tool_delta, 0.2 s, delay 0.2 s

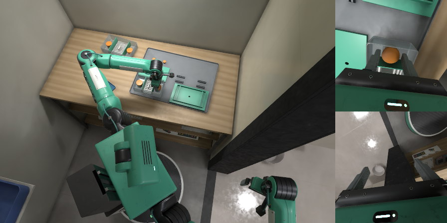R 363 922 25, 0 100 0, -90 0 44, 110. L -77 1160 670, 0 100 0, -27 0 -96, 51. Base. Camera 2014, -1 92 39, 100 1 0

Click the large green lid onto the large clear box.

R500500500 L552486465500500501465 B500500500
